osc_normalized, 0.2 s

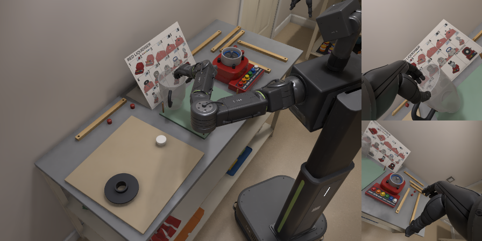R 449 -153 1286, 0 0 -100, 94 35 0, 81, tips 13 -10 103, 18 88 105, 3 90 105, -11 90 102, -24 88 86. L 478 422 1063, 29 11 -95, -88 -35 -31, 28, tips 12 -19 104, 17 -60 105, 3 -60 105, -10 -60 102, -23 -62 92. Base. Camera -588 881 2051, 62 -25 -74, -39 -92 -1

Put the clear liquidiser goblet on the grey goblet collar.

[0.000, 0.000, 0.000, 0.000, 0.000, 0.000, -1.00, 0.000, 0.000, 0.000, 0.000, 0.000, 0.000, 0.000, 0.000, 0.000, 0.000, 0.000, 0.000, 0.000, 0.000, 0.000, 0.004, 0.001, -0.010, -0.006, 0.008, 0.013, 0.29, 0.000, 0.000, 0.000, 0.000, 0.000, 0.000, 0.000, 0.000, 0.000, 0.000, 0.000, 0.000, 0.000, 0.000, 0.000, 0.000, 0.000, 0.000]
